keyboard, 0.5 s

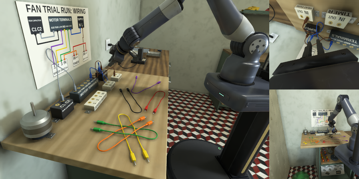R -118 251 828, -51 71 49, -4 55 -84, 19. Base. Camera 388, 3 44 90, 100 -6 0

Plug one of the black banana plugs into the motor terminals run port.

> d30 f17 s43 i17 q21 l21
